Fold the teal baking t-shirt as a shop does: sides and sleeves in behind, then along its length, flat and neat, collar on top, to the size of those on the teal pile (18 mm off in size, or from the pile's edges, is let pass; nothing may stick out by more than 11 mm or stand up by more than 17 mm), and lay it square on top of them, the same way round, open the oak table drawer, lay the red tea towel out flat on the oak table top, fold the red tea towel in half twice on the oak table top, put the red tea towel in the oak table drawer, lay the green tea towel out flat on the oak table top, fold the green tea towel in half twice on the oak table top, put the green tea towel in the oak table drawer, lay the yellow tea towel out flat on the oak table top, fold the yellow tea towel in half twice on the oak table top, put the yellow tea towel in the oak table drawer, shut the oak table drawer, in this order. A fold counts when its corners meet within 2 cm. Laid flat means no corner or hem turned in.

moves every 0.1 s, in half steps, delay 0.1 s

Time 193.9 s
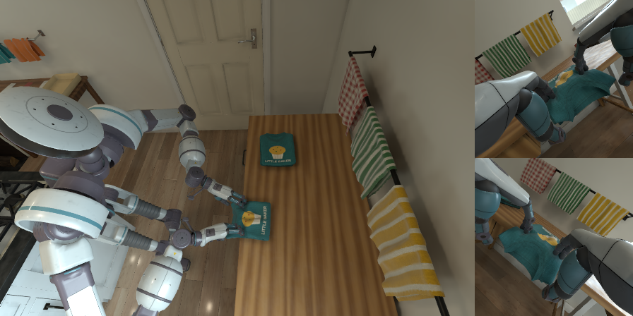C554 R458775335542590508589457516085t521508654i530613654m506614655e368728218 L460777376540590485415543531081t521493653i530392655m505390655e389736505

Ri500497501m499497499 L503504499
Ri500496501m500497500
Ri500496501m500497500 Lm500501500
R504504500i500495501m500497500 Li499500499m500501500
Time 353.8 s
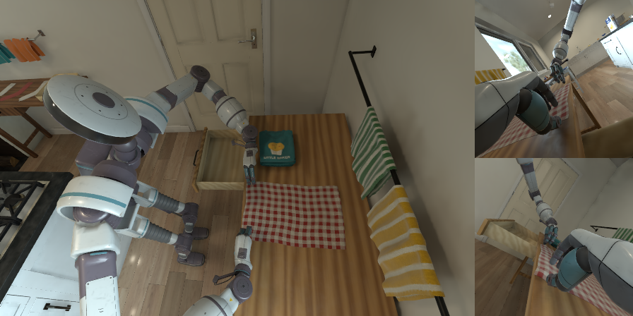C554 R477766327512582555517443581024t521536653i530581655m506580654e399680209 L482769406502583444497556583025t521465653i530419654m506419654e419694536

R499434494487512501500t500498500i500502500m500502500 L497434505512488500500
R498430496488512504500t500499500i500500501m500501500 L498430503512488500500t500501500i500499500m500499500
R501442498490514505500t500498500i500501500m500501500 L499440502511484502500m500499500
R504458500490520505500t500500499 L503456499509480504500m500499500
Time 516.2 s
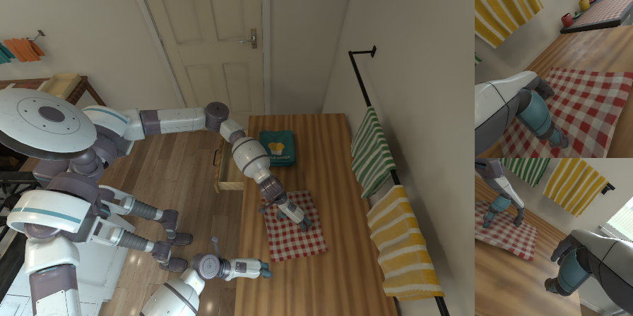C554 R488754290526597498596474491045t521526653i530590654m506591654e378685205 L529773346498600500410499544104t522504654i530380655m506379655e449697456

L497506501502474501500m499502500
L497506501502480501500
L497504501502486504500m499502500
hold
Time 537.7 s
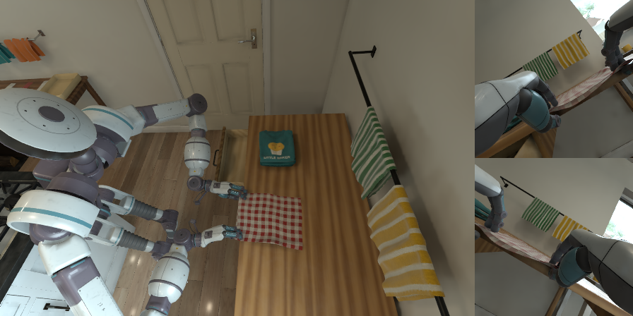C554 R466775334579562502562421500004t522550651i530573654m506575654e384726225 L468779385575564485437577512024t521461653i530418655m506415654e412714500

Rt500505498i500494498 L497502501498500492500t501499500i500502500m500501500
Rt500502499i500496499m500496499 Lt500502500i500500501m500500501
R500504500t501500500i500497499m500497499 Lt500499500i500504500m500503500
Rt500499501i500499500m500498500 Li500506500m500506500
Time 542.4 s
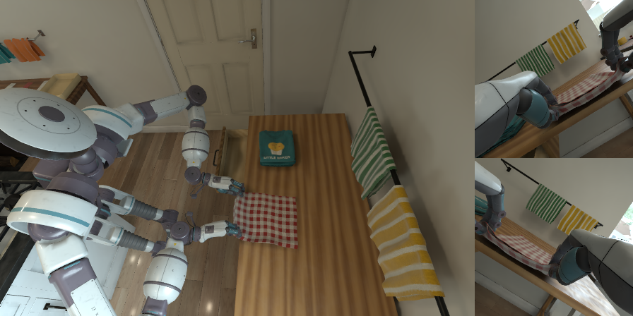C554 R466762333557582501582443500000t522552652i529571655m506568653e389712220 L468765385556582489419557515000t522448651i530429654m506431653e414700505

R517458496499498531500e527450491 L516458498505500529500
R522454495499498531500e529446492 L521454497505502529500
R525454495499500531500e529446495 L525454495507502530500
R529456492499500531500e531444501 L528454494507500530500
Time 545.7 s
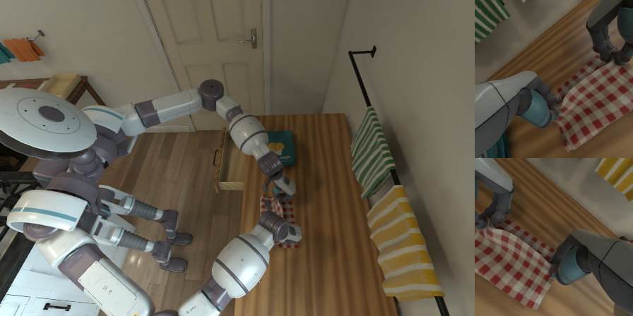C554 R518759323469595500595531502000t522552652i529570655m506568653e425688243 L518763375469595505407469518000t522448651i531429654m506431653e447676471

R524526496501500503500 L522526495502500504500
R517516496499502502500 L514518497
R507508500 L506508499500500500500
hold
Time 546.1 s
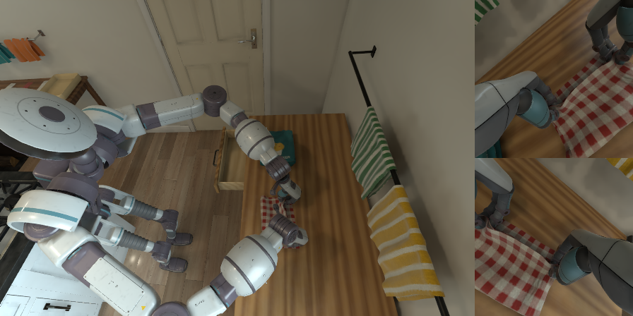C554 R523766322465594500594535501000t522552652i529570655m506568653e428691248 L523769374466594506408465518000t522448651i531429654m506431653e450679465

hold
L500500500
hold
hold
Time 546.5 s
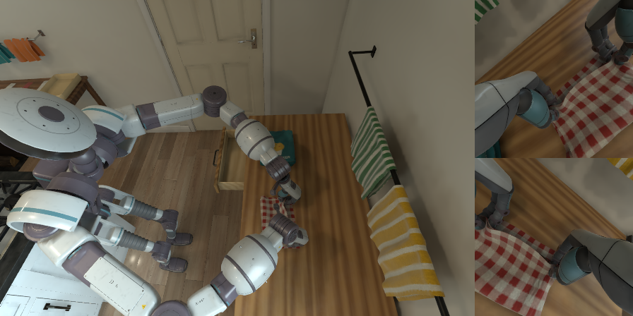C554 R523766322466594500594534501000t522552652i529570655m506568653e428691249 L523769374466594506408465518000t522448651i531429654m506431653e450680465

R506500499 L503500499
R511500498 L506500499
R513500499501500498500 L506502499499500497500
R514502500 L504502500
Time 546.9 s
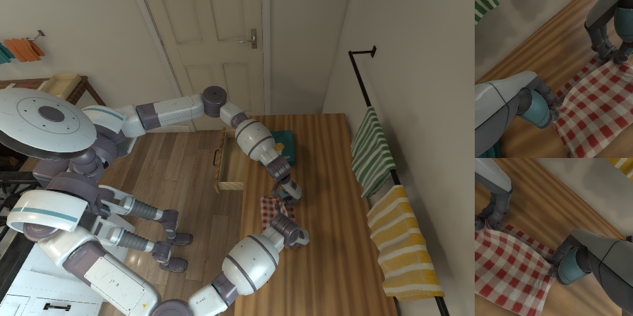C554 R524766322466594500594534501000t522552652i529570655m506568653e429691249 L524769374466594506408466518000t522448651i531429654m506431653e450680464

R513502499 L504502500
R513502499499498497500 L504502500499500497500
R513504499 L504504500
R511506498499500497500 L503506502
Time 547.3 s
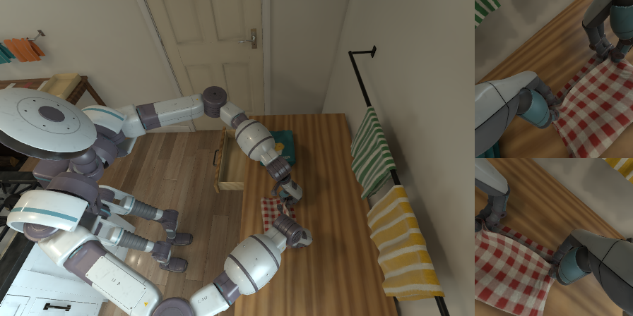C554 R527766321467594500594533502000t522552652i529570655m506568653e429691251 L525770374468595505407468518000t522448651i531429654m506431653e450680464

R511506498 L503506499
R511506498499500497500 L502506501499500497500
R507504497
hold
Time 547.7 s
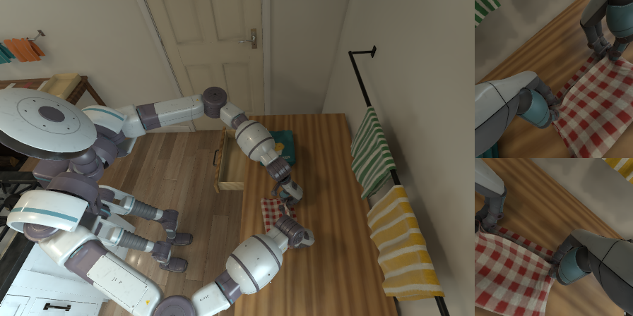C554 R530768321468595500595532502000t522552652i529570655m506568653e430692252 L525771374469595505407469518000t522448651i531429654m506431653e450681465

hold
hold
hold
R503500499500500493500t501513495i500488496 L501502498499500494500
R504500500501500487500t501505498i500493498m500499500 L501502498499500490500t501491497i499509497
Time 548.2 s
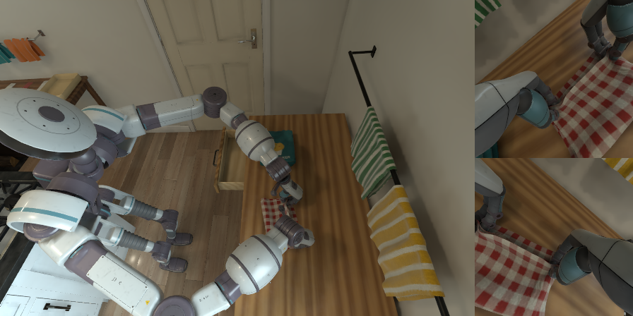C554 R530768321471596500596529502000t522552652i529570655m506568653e429692251 L526771374471596505406470518000t522448651i531429654m506431653e449681465

R504500500501500484500t500496501i500498500m500502501 L500502500499500487500t501494498i499507498m500501500
R506498502500500486500t500493501i500501500m499503501 L503500499497500486500t500495498m500500501
R506500502500500486500t500492501i500502500m499504501 L503502499497500486500t500498500i499504499m500499501e493498515
R507500500501500484500m500502501 L503504499497500486500t500504501i499500500m500497501
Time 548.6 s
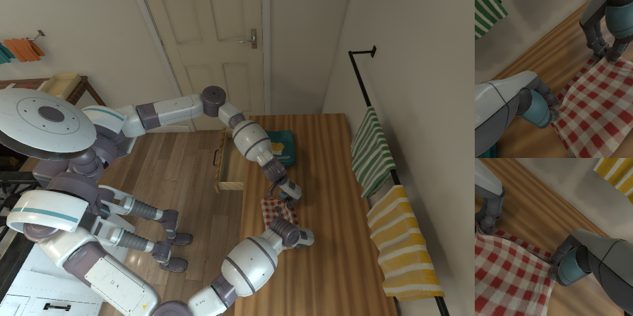C554 R532767321480598500598520502003t522547653i529570655m506571654e428693249 L526771373479598503404479519000t522449651i530430654m506431653e448682467

R506502499501500484500t500495500i500504500m500504500 L503502499497500486500t500511502i500495501m500493501
R507500500502502482500t500498500i500502500m500501500e489502484 L500504500497500486500t500508502i500497501m500497501
R506502502500500481500t500496500i500504500m500504500 L503502499496500483500t500509501i501495500m500496500
R506502499500500481500t500499500i500502500m500502500 L504504500496500483500t500503500i500499500m500499500
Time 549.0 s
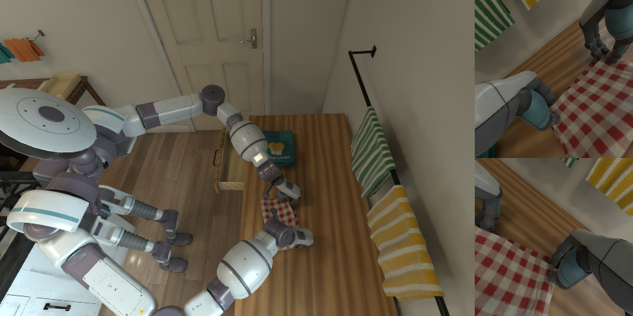C554 R534768321494600500600506501012t521541653i530574655m506574654e424694245 L527772373491600501402491519012t521458653i530426655m506426655e446683471

R504504500502500482500t500495500i500505500m500505500 L504502500496500483500t500505500i500496500m500496500
R507502500502500482500t500499500i500501500m500502500 L503502499498500484500t500501500i500499500m500499500e492506512
R506502502500500488500t500496500i500504500m500504500 L504502498498500489500t500504500i500496500m500496500
R507500500t500498500i500501500m500501500 L506500499t500501500i500498500m500499500
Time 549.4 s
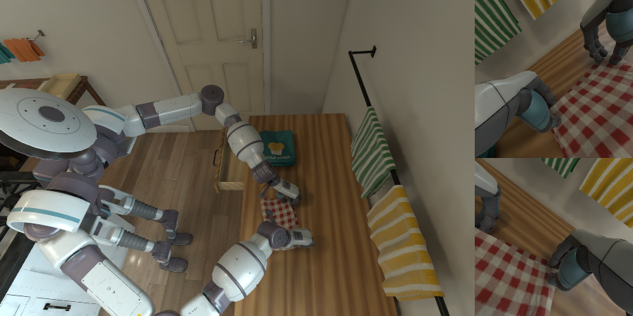C554 R536768321506600501600494501019t521538653i530578655m506578654e422697242 L529772373502600499402502519019t521462653i530423655m506423654e445684474

R507502500499500497500t500495500i500505500m500505500 L506502499t500504500i500495500m500495500
R507502500t500498500i500501500m500501500 L506500499501500498500t500501500i500498500m500498500
R507502500t500496500i500504500m500504500 L506500499499500497500t500504500i500496500m500495500
R507500500501500498500t500499500i500501500m500501500 L506500499t500502500i500499500m500499500
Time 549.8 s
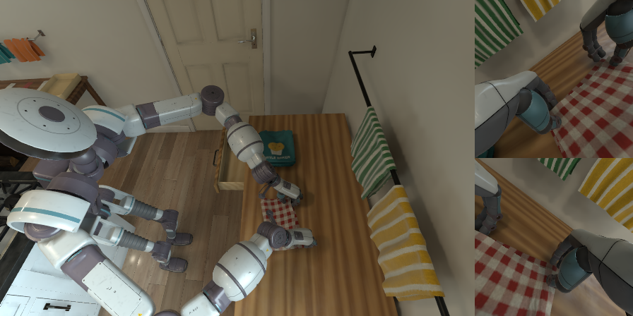C554 R537768321507600500600493501026t521534653i530581655m506582654e422697243 L530772372503600498402503519026t521465653i530419655m506419654e445685473

R507500500t500495500i500505500m500505500 Lt500505500i500496500m500496500
R506502502499500497500t500499500i500501500m500501500 L504500500499500497500t500502500i500499500m500499500
R506502502t500496500i500504500m500504500 L506500499t500504500i500496500m500496500
R503500502t500494500i500506500m500506500 L506502499t500506500i500493500m500494500
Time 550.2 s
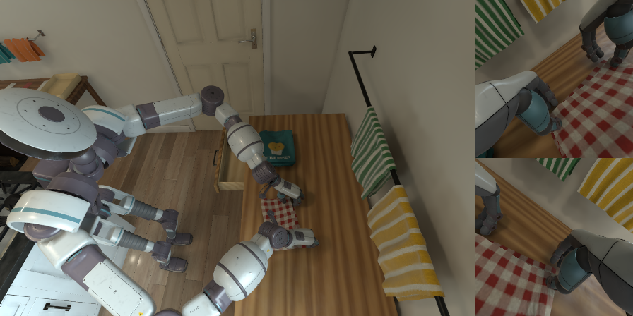C554 R539769321509600500600491501033t521531653i530585655m506585654e422698244 L531772372504600498402505519033t521469653i530416655m506415654e445685473

Rt500491500i500509500m500509500 Lt500511500i500490500m500490500
R502500501i500507500 Lt501511500
Lt501509500m500496500
hold
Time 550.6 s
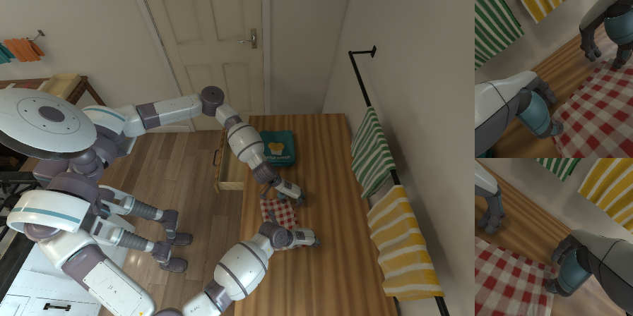C554 R539769321509600500600491501050t521523653i530593655m506593654e423698244 L531772372504600498402505519052t521478653i530406655m506406654e445686473

Lt500503500
hold
R500496500 Lt500501500
R500488500501498503500 L500502500t500500501
R499480497500496507500 L500504500t500499500
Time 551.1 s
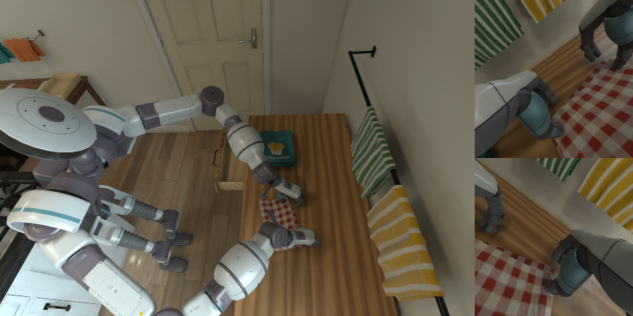C554 R539768321509600500600491501051t521523653i530594655m506594654e423698244 L531773372504600498402505519055t522481653i530406655m506406654e445686473

R498476496499494509500e508472498 L500506500
R495478497500494512500t501496500i500503500m500503500 Lt500499500
R491482496500496512500t501500500i500500499m501500500 Lt500498500
R479486496500496512500t500497500i500503500m500503500 L500506500
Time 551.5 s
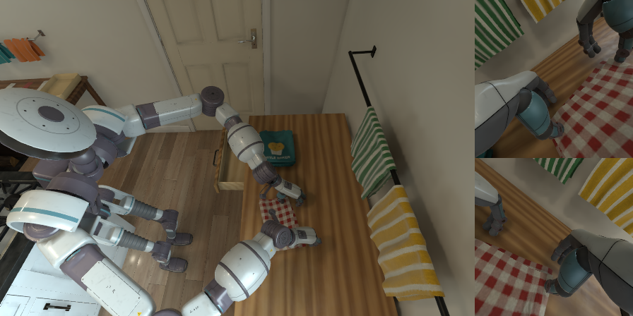C554 R538764321503600501600497505052t521522653i530594655m506595654e424693244 L531773372504600498402504519054t522481653i530406655m506406654e445686473

R469486497499494513500t500499500i500501500m500501500 Lt500497500
R464488496499496513500t500496500i500504500m500504500
R464492496500496512500t500499500i500501500m500501500
R471496498t500496500i500503500m500503500 Lt500497500
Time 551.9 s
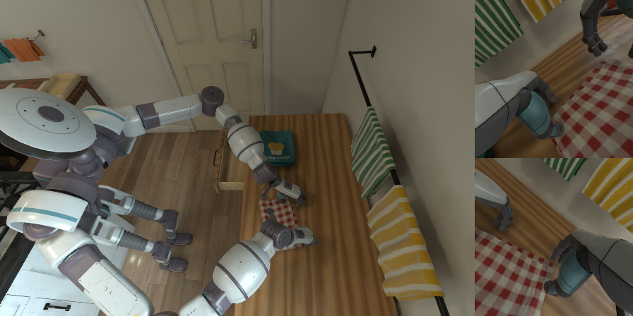C554 R532761320494600500599506508057t521519653i530597655m506597655e423690241 L531773372504600498402504519053t521480653i530406655m506406654e445686473

R477498499500498507500t500494500i500506500m500506500
R487500499t500491500i500509500m500509500 Lt500497500
Rt500492500i500508500m500508500
Lt500497500
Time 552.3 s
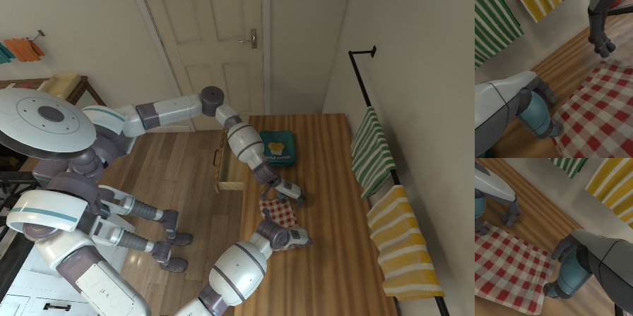C554 R526760319489599500599511510070t521513653i530603655m506603655e421690239 L531773372504600498402504519052t521479653i530406655m506406654e445686473

hold
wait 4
R503502499
hold
hold
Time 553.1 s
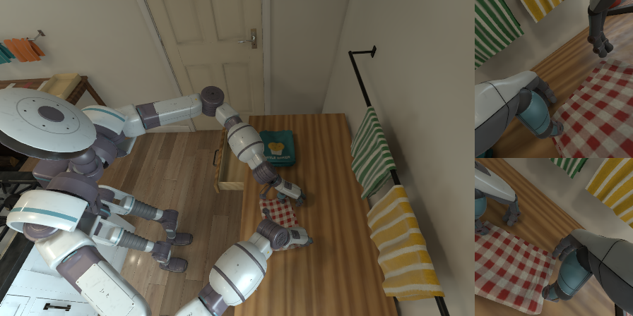C554 R526760319489599500599511510079t521509653i530608655m506608655e422690239 L531773372504600498402504519051t521478653i530406655m506406654e445686473

hold
Rt500496500i500505499m500502499
Rt500481499i500521494m500513497 Lt501498500
Rt500465492i500533489m500525493
Rt500456481i500539482m500543483
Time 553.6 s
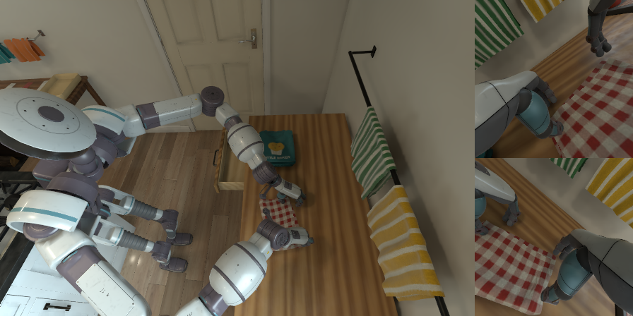C554 R526760319489599500599511510113t521490652i530627649m506621652e422690239 L531773372504600498402504519051t521478653i530406655m506406654e445686473

Rt502466479i500532481m500539480
Rt499482486 Lt501499500
Rt500494492m500510492
hold
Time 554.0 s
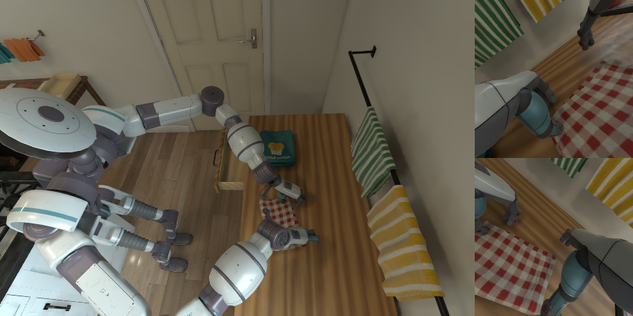C554 R526760319489599500599511510119t521457632i530658631m506659633e422690239 L531773372504600498402504519052t521478653i530406655m506406654e445686473

Rt500503501i500500501m500500501
R499504502t500500499i500499501
R499510502t500503502i500498502m500499501
R498516503i500498502m500498502e502500501
R495522504499498502500t500501500i500501500m500499500
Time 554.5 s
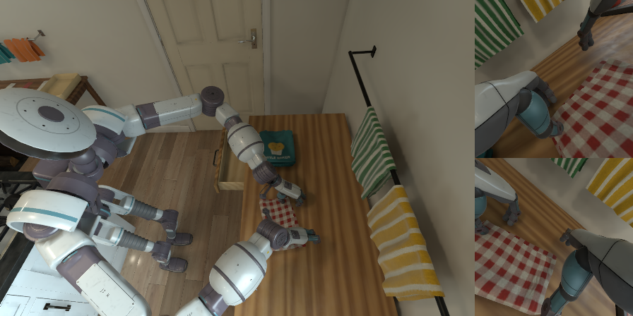C554 R526761320489599500599511510119t521457631i530658632m506659633e422690239 L531773372504600498402504519052t521478653i530406655m506406654e445686473

R495524504t500503502i500498501m500498501
R495524504501498503500t500502502i500498502m500498502
R495522504t500504506i500495505m500496505
R497520505i500496504m500496504
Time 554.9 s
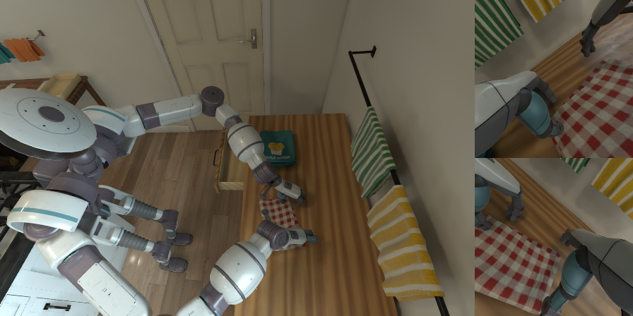C554 R525766321488599499599512511119t521460633i530657633m506657634e422692240 L531773372504600498402504519052t521478653i530406655m506406654e445686473

R498516503i500499500m500499500
R499512502t500504502i500497502m500498501
R500506500499498502500t501500500i500498502m500498502
Rt500502500i500498501m500499501
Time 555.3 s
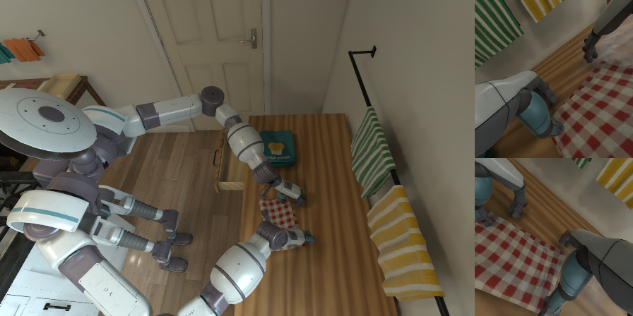C554 R524769321487599499599513511119t521464639i530653636m506654637e422693241 L531773372504600498402504519052t521478653i530406655m506406654e445686473

R502500501500500500500t500507504i500495502m500497501
Rt500499500i500500501m500499501
Rt500501500i500499501m500499501
R502500501t500496498i500503499m500500501
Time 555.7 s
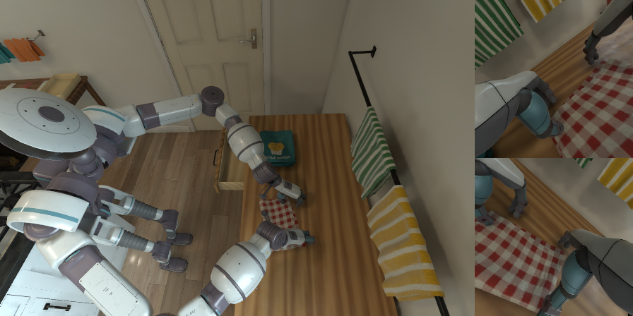C554 R524769321487599499598513512119t521469641i530649639m506651639e422693241 L531773372504600498402504519052t521478653i530406655m506406654e445686473

R503498502501502503500t500499500i500501500m500501500
R505498503501504503500t500502501i500498501m500499500
R505498503499504502500t500499500i500498502m500498502
R505500503498504503500t500503502i500495504m500495504 Lt500499500
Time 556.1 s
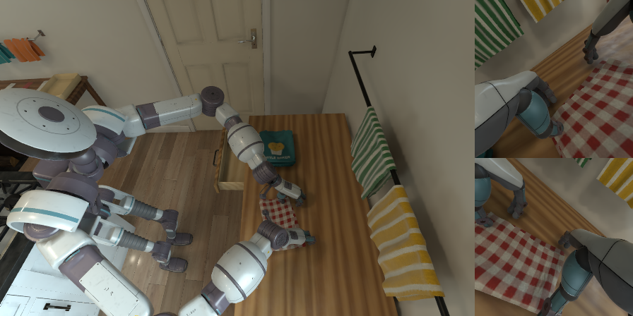C554 R525769322486599500598514510119t522466640i530651639m506652640e422693242 L531773372504600498402504519052t521478653i530406655m506406654e445686473

R506500502500504504500t500502501
R504500500501504503500t500503501i500496503m500496503
R504500500499504502500t500502500i500497502m500497502
R504502500499504502500t500504502i500497502m500497502
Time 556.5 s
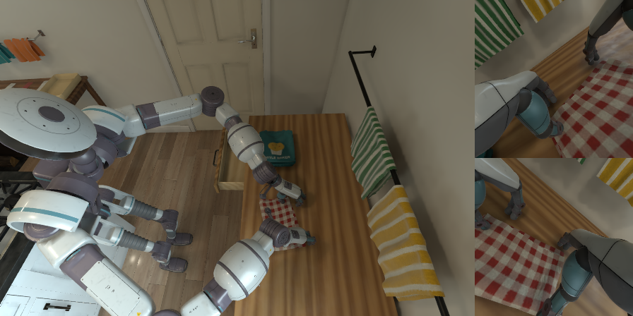C554 R525769322483599500598517507119t522469642i530645643m506646644e424693244 L531773372504600498402504519052t521478653i530406655m506406654e445686473

R504502500501504503500m500499501
R503504502t500499500i500501500m500501500 Lt501500500
R503506502499500497500t500502501i500498502m500498502
Rt500503502i500499500m500499500
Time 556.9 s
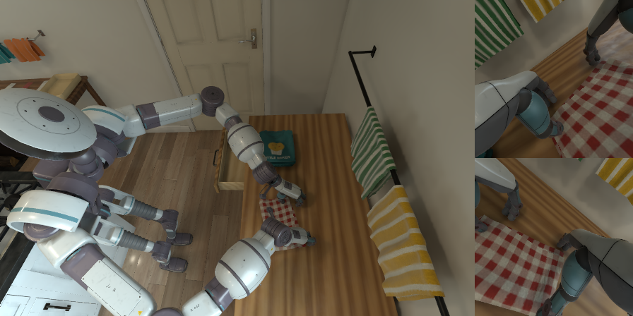C554 R526769322482598500598518505119t522472643i530644645m506645645e425693245 L531773372504600498402504519052t521478653i530406655m506406654e445686473

Rt500508503i500494502m500496501
Rt500500501i500498501m500498501
Rt500501500i500501500m500501500
Rt500505502i500498501m500499500
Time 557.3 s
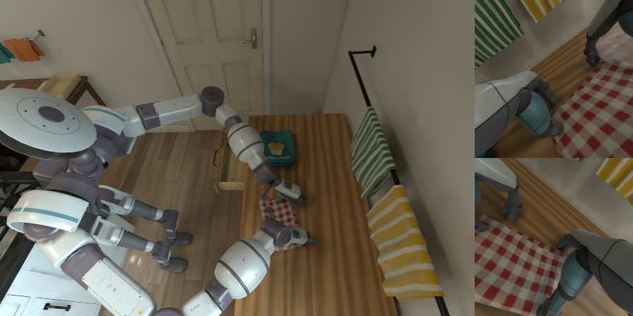C554 R526769322484599500599516505119t521476646i529640646m506642647e424694244 L531773372504600498402504519052t521478653i530406655m506406654e445686473

Rt500498499i500502499m500501500
Rt500499500i500501500
R500502500t500496498i501503499m500502500
R500504500500500496500t500500501i500498502m500498502 Lt501499500
R497506501t500502501i500498501m500499500
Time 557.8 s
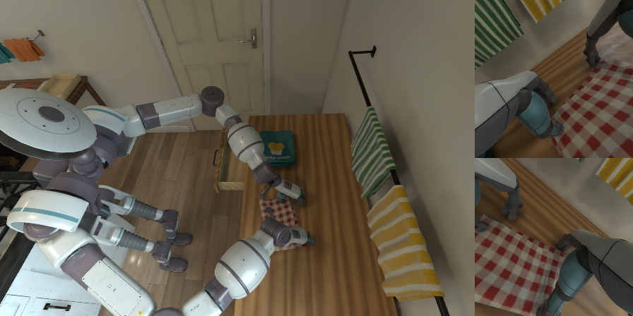C554 R526769322484599500599516505119t521475645i530642646m506643647e424694244 L531773372504600498402504519052t521478653i530406655m506406654e445686473

R497506501500500496500t500499499i500499500
R500504500500500496500t500502501i500497502m500497502e496496495
R503502499500500496500t500501500i500498501m500499501
Rt500506502i500495502m500498501
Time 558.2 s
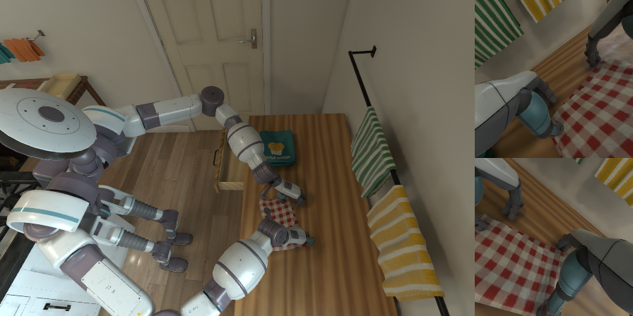C554 R526770323488599500599512505119t521476646i530640648m506641648e423694243 L531773372504600498402504519052t522478653i530406655m506406654e445685473

R503502499501500498500t500511504i500492503m500496501 Lt500499500
R506500499t500499500i500500501m500498502
R507500500499500497500t500499501i500500501m500497503
R506500502i500500502m500497503
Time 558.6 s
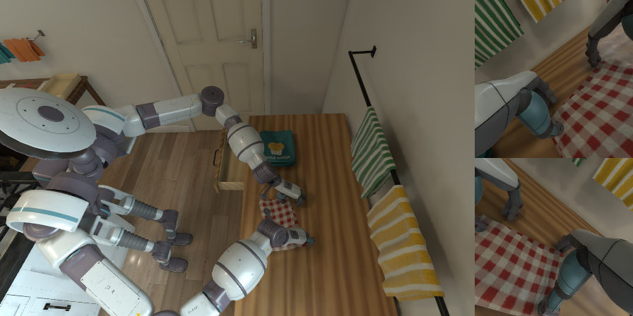C554 R527770322489599500599511505119t521483649i530634650m506638649e423694243 L531773372504600498402504519052t521478653i530406655m506406654e445686473

R503502502501500498500t500501502i500496503m500495503
R504502500501500498500t500504503m500495503
R503502499499500497500t500503501i500495502m500499500
R503502499t500508502i500491503m500496501
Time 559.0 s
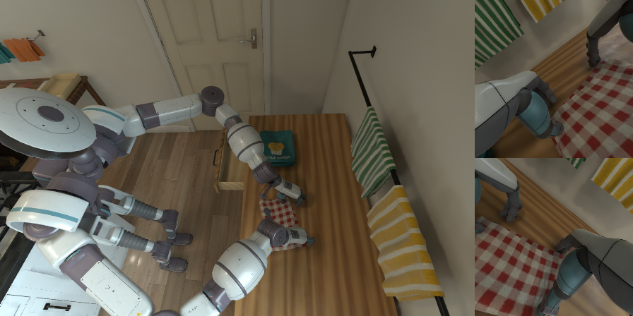C554 R528770323491600500599509505119t521481650i530633652m506635653e423694243 L531773372504600498402504519052t521478653i530406655m506406654e445686473

R504502500t500514503i500488504m500493501
R504500500501500498500t500518504i500486504m500491502
Rt500515503
Rt500514503i500492501m500490501
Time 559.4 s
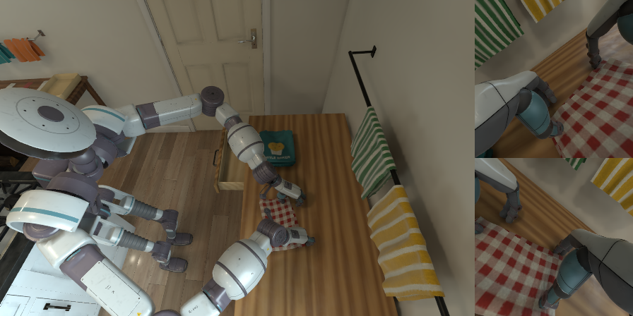C554 R529770323493600500600507505108t521495653i530620656m506628654e423694243 L531773372504600498402504519052t521478653i530406655m506406654e445686473

Rt500504502i500495499m500494501
Rt500497500i500499498m500497500
Rt500493499i500503498 Lt500499501
Rt500492499i500505499m500501500
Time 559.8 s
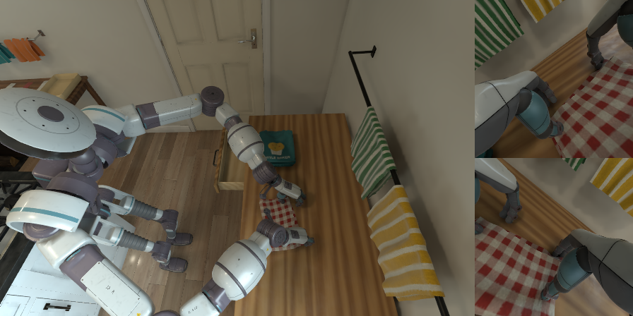C554 R529770323493600500600507505091t521504656i529612656m506620655e423695243 L531773372504600498402504519052t521478653i530406655m506406654e445686473

Ri500503499
Rt500496499
hold
Rt500498499i500501500 Lt501500499
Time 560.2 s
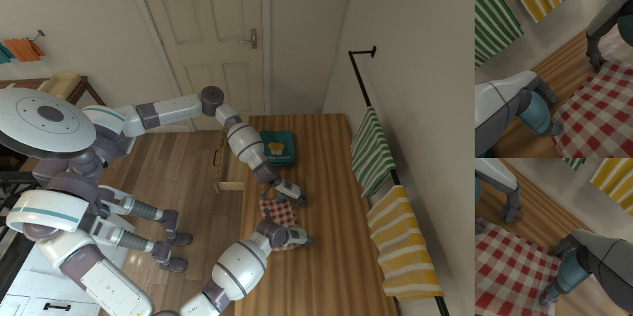C554 R529770323493600500600507505102t521496655i530616655m506621655e423695243 L531773372504600498402504519051t521478654i530406655m506406654e445685473

R504502500
R514500500
R521500501
R518498502
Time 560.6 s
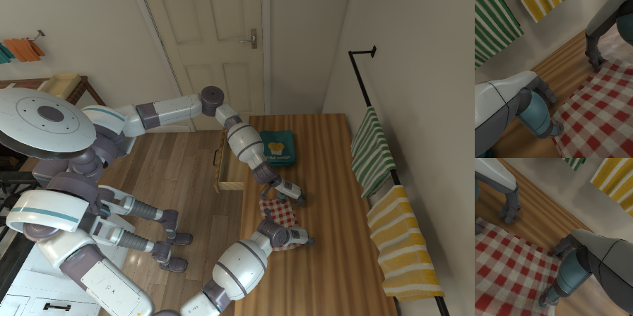C554 R530770323493600500600507505104t521495654i530617655m506621655e423695244 L531773372504600498402504519052t521478653i530406655m506406654e445686473

R509496501t500497500i500507500m500503500
R501492498500500496500t500494499m500507499 Lt500499500
R498494499t500493498i500510498m500508499
R499498502499500497500i500505499
